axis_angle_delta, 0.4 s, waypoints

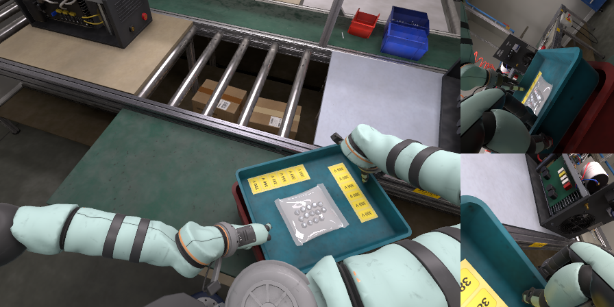R 207 -660 188, -13 2 -99, -15 -99 0, 0, tips 12 33 104, 17 43 105, 5 44 106. L 201 -322 188, 15 -35 -92, 21 92 -32, 0, tips 13 -34 104, 18 -44 106, 2 -44 105. Camera 93 -184 774, 49 -25 -84, -43 -90 2

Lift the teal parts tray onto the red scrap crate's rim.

right position: -0.1 0.0 -0.1; rotation: 0.67 0.41 0.62 0.1; gripper: 0.4; thumb: 0.0 -0.4 0.0; index: 0.1 0.4 0.0; middle: 0.3 0.3 -0.1
left position: 0.0 0.0 0.0; gripper: 0.3; thumb: 0.0 0.4 0.0; index: 0.0 -0.4 0.0; middle: 0.1 -0.3 0.0
